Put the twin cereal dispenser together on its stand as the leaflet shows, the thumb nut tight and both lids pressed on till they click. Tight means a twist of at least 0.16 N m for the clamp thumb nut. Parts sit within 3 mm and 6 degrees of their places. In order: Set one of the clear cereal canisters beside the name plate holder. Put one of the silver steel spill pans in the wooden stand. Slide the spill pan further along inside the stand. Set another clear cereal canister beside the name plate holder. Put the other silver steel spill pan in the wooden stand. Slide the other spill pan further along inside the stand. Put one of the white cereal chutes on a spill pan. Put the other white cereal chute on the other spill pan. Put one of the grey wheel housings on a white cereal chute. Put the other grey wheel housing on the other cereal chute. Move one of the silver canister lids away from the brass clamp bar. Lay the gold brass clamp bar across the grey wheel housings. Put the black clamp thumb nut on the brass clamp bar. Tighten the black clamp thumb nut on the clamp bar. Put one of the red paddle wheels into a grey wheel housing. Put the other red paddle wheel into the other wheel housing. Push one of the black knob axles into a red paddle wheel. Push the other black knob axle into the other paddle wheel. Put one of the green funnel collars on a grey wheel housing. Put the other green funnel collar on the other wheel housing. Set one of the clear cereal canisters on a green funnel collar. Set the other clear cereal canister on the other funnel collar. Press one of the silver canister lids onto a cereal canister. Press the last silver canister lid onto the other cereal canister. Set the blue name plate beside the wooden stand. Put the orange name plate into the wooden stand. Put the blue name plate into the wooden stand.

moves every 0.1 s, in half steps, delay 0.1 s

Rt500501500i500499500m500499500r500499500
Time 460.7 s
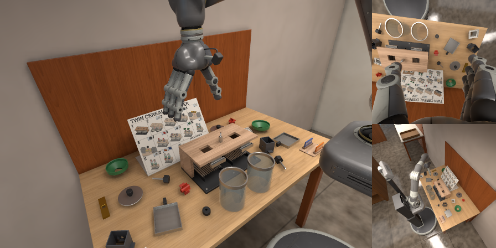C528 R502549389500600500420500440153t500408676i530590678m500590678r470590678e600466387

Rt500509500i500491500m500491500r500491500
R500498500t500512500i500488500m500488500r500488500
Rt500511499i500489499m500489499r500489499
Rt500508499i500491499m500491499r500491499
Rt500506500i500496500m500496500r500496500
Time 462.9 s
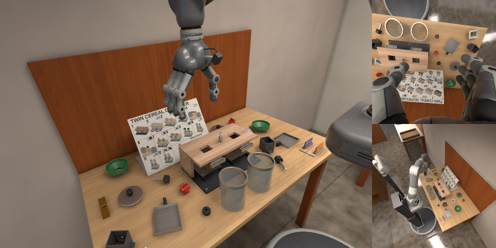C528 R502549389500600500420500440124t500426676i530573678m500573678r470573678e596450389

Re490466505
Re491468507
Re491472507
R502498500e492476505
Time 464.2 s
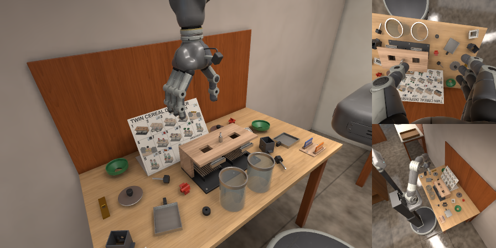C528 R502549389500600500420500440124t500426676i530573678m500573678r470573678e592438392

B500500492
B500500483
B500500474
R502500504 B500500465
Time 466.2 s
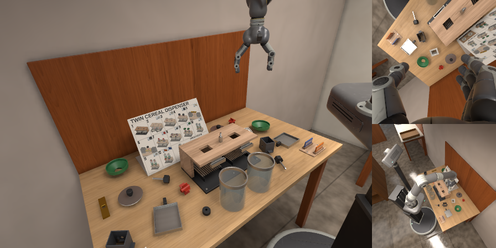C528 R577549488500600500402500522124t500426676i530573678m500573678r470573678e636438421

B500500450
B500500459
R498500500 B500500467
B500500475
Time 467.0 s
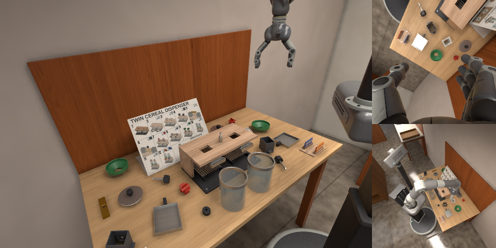C528 R603549499500600500408500539124t500426676i530573678m500573678r470573678e649438422

B476500501
R497498494 B466500500
B456500500
B449500500
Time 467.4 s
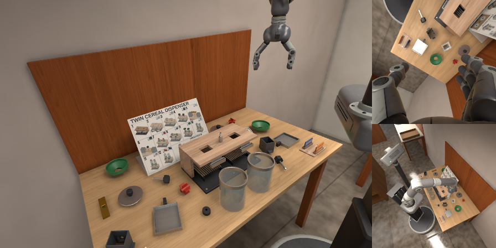C528 R598549490500600500408500539124t500426676i530573678m500573678r470573678e645438413

B443500500
B438500500
B435500500
B435500501
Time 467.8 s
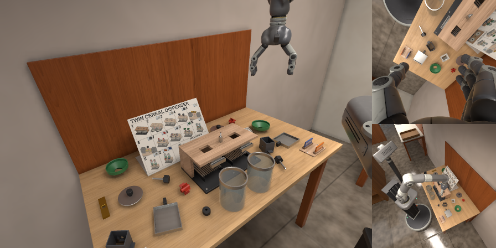C528 R587549463500600500408500539124t500426676i530573678m500573678r470573678e636438390

B435500501
B437500500
B441500500
B448500500
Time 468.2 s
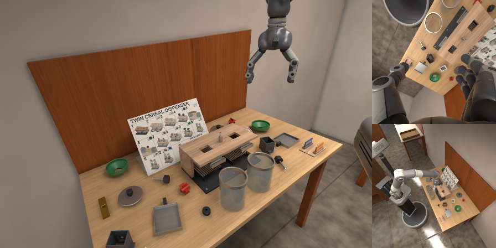C528 R576549437500600500408500539124t500426676i530573678m500573678r470573678e624438364

B455500500
B463500500
B473500500
B483500500
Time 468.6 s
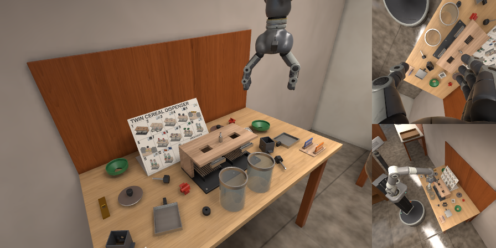C528 R569549421500600500408500539124t500426676i530573678m500573678r470573678e616438345

hold
B501500505
B505500514
B509500524
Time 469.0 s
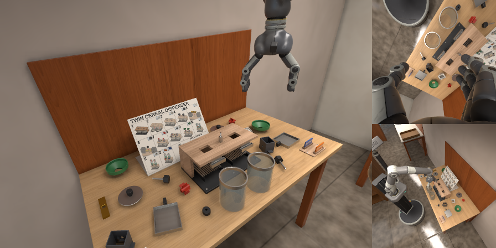C528 R566549418500600500408500538124t500426676i530573678m500573678r470573678e614438341

B513500533
R498500500 B516500542
B519501551
B522501558
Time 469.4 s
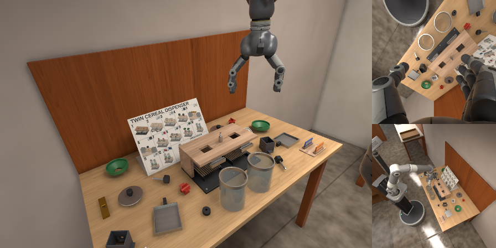C528 R553549417500600500404500528124t500426676i530573678m500573678r470573678e610438346

B524501563
B526502569
R500500500 B528502574
B529502576
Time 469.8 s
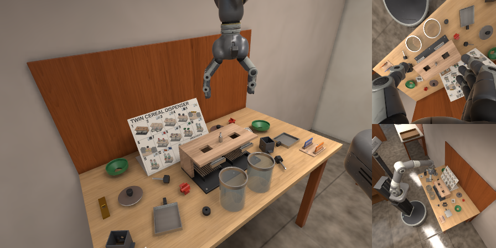C528 R532549413500600500401500511124t500426676i530573678m500573678r470573678e599438354

B529502578
R500500498 B530502579
B530502579
B529502577
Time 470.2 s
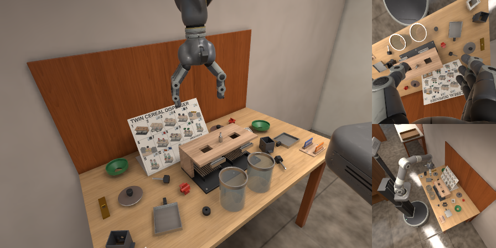C528 R505549403500600500401500487124t500426676i530573678m500573678r470573678e585438361

B528502574
B526502569
B524502564
B522502558
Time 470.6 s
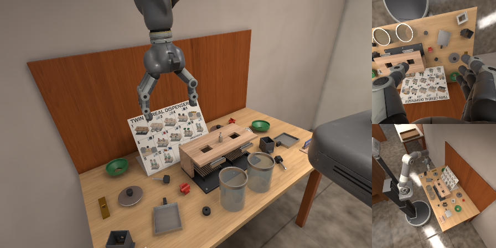C528 R482549386500600500407500464124t500426676i530573678m500573678r470573678e569438365

B520501550
R500498502 B517501542
B513501534
R502500502 B509501525
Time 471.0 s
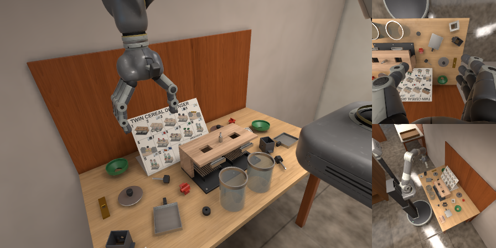C528 R468549372500600500414500449124t500426676i530573678m500573678r470573678e558438365

B506501516
R502500502
hold
hold
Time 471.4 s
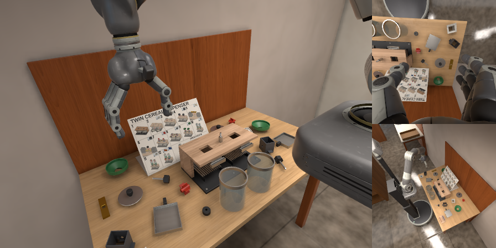C528 R465549368500600500416500445124t500426676i530573678m500573678r470573678e555438365

hold
hold
B499500500
B495500500
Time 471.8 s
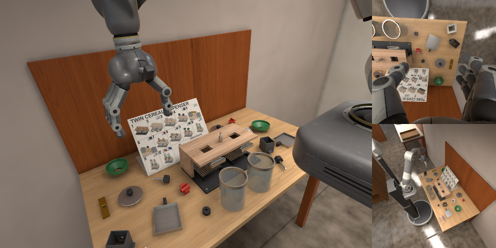C528 R465549368500600500416500445124t500426676i530573678m500573678r470573678e555438365

B490500500
B490500501
hold
hold
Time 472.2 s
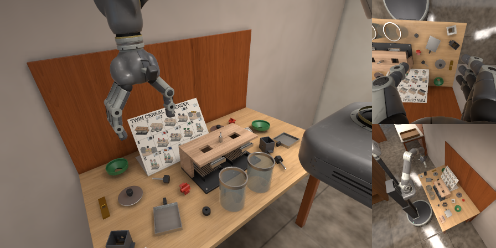C528 R468549365500600500416500445124t500426676i530573678m500573678r470573678e557438362

hold
hold
hold
hold
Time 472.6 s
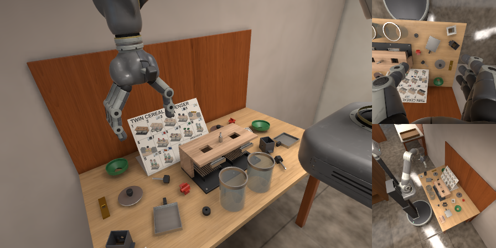C528 R467549365500600500416500445124t500426676i530573678m500573678r470573678e557438362

hold
R521512508
R544526518
R567542528
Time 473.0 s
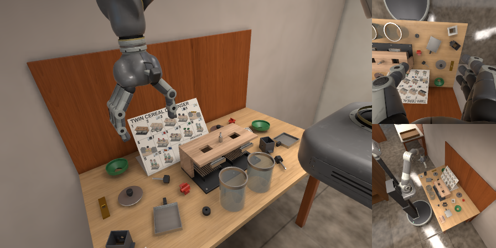C528 R470551367500600500416500445124t500426676i530573678m500573678r470573678e558437362

R582552537
R592558538
R594560538
R596560540
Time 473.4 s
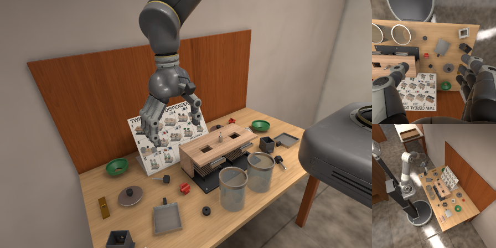C528 R486561373500600500416500445124t500426676i530573678m500573678r470573678e566434363

R594558540
R594560540
R594560540
R594560540
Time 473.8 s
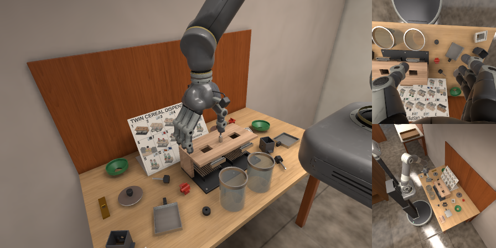C528 R509577383500600500416499445124t500426676i530573678m500573678r470573678e572433366

R594560540
R594560540
R594558540
R594558540
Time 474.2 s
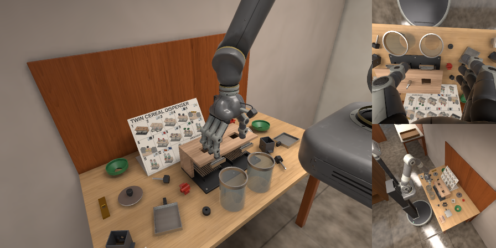C528 R528588391500600500416499445124t500426676i530573678m500573678r470573678e574434373

R594560538
R594560538
R594558540
R590556538502502498500
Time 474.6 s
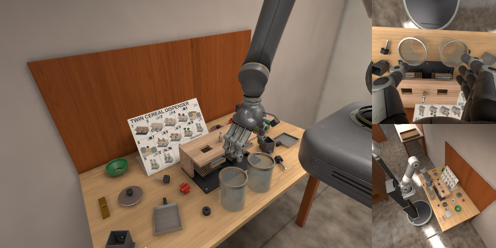C528 R551604401500600499416499445124t500426676i530573678m500573678r470573678e576439384

R579554535
R554548523
R527540512
R508522503
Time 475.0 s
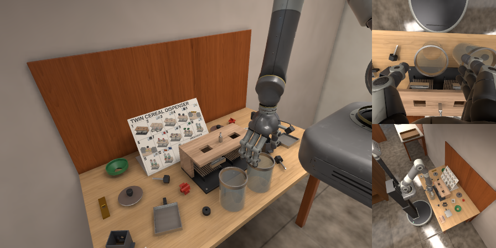C528 R565614407500600499416500446124t500426676i530573678m500573678r470573678e576447396

hold
hold
R500500502500500500500
R500500502
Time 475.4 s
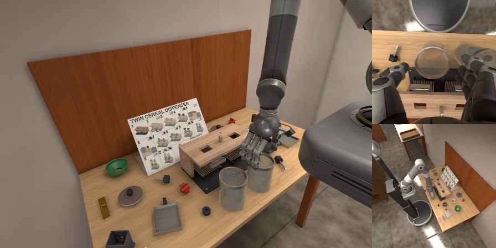C528 R566617407500600500416500446124t500426676i530573678m500573678r470573678e573450397

hold
R500502500
R498518500
R498534502
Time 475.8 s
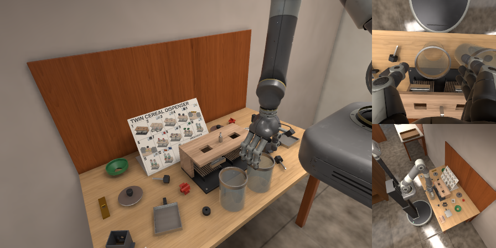C528 R566618408500600500416500446124t500426676i530573678m500573678r470573678e573450398

R498542502
R498542502
R498538500502500502500
R500530500
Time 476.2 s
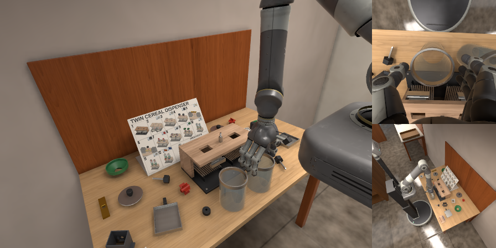C528 R566627408500600500416500446124t500426676i530573678m500573678r470573678e566458402

R500516500
R500504500
hold
hold
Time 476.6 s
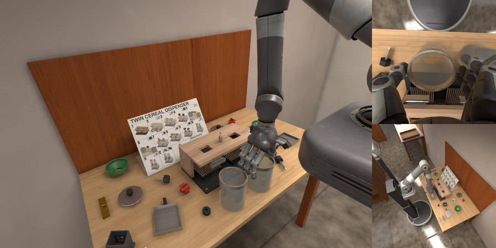C528 R566630408500600500416500446124t500426676i530573678m500573678r470573678e561462404

Rt500506500i500496500m500496500r500496500
hold
Ri500496500m500496500r500496500
Rt500502500i500496500m500496500r500496500
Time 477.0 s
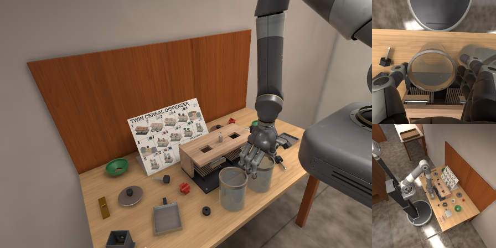C528 R566630408500600501416500446116t500430676i530569678m500569678r470569678e561462403

Ri500496500m500496500r500496500
Rt500501500i500496500m500496500r500496500
Rt500503500i500496500m500496500r500496500
Rt500503500i500496500m500495500r500495500
Rt500504500i500495500m500495500r500495500
Rt500498500i500495500m500495500r500495500
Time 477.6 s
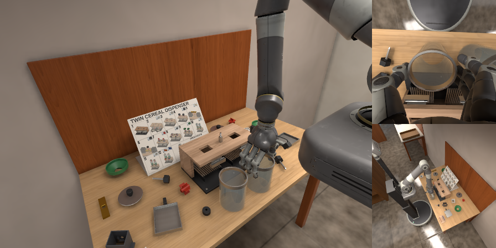C528 R566630408500600501416500446107t500432676i530563678m500562678r470562678e561462403

R500500500i500495500m500495500r500495500
Ri500495500m500495500r500495500
Ri500495500m500500499r500495500
Ri500495500m500501500r500495500
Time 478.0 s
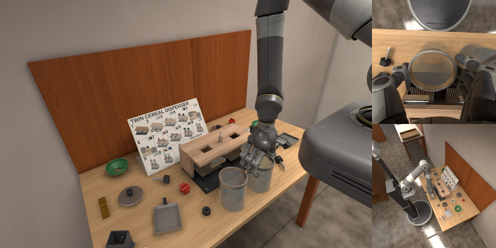C528 R566630408500600501416500446104t500430676i530557678m500558678r470557678e561462403

Ri500495500r500495500
Ri500495500r500495500
Ri500495500r500495500
Ri500495500r500495500
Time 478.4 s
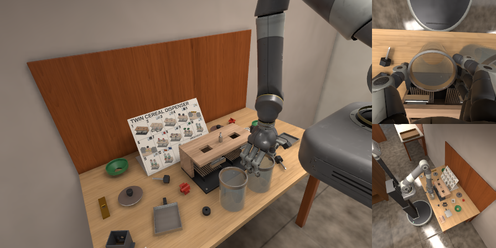C528 R566630408500600501416500446106t500430676i530552678m500559678r470552678e561462403

Ri500495500r500500499
Ri500495500r500501500
Rt500509500i500499500m500499500r500499500
Rt500515500i500497499m500496500r500495500
Rt500520500i500494499m500493500r500492500
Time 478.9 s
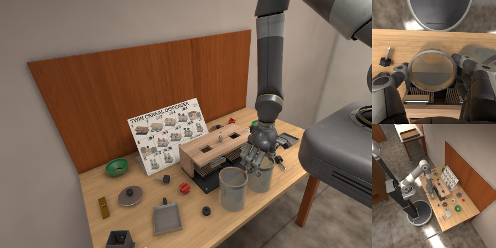C528 R566630408500600500416500446104t500432676i530548678m500559678r470551678e561462404

Rt500518500i500490499m500492500r500490499
R505490506i500489499m500491500r500489499
R512470517
R525456536
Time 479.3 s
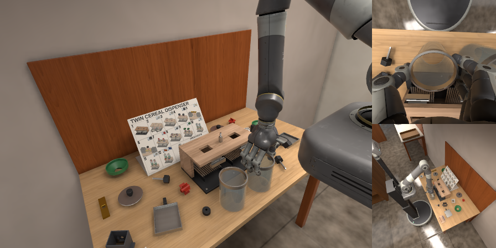C528 R567629409500600500416500446099t500437675i530549678m500559678r470551678e563462404

R541456553
R550462564
R554464570e607478507
R557460573e598482499
